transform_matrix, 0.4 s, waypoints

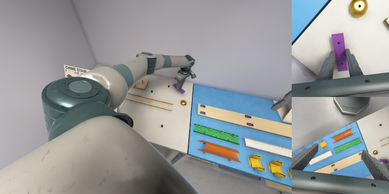R 512 -108 1268, 0 0 -100, 0 100 0, 128. L 734 392 819, 0 0 -100, -100 2 0, 31. Base. Head 51 52. Camera 105 58 1548, 38 47 -80, 78 -63 0
right matrix: -1.000 0.000 -0.003 0.512 0.000 1.000 0.001 -0.108 0.003 0.001 -1.000 1.268; gripper: 0.128
left matrix: -0.025 -1.000 0.002 0.734 -1.000 0.025 0.003 0.392 -0.003 -0.002 -1.000 0.819; gripper: 0.031
base: 0.000 0.000 0.000
head: 0.889 0.916

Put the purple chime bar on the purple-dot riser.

right matrix: -1.000 0.000 -0.002 0.511 0.000 1.000 0.000 -0.107 0.002 0.000 -1.000 1.268
left matrix: -0.291 -0.957 -0.005 0.635 -0.957 0.291 0.000 0.531 0.001 0.004 -1.000 0.876; gripper: 0.021
